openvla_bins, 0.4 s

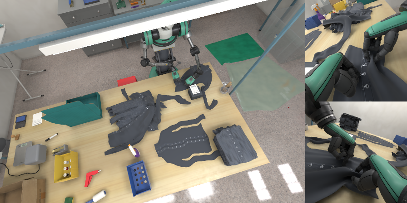R 324 -248 1686, 49 55 68, 10 74 -67, 0, tips 16 40 123, 16 58 125, 6 45 64, -10 42 58, -22 41 52. L 386 -217 1672, -15 24 96, 74 -62 26, 0, tips 21 -44 80, 17 -48 125, 6 -43 75, -10 -40 66, -22 -39 60. Base. Camera 1450, -8 -44 -90

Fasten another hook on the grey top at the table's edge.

128 128 128 128 128 128 81 127 107 130 126 144 130 128 128 132 128 127 131 128 127 130 128 128 128 128 128 128 0 128 128 128 128 129 128 128 128 128 128 128 128 128 128 128 128 128 128
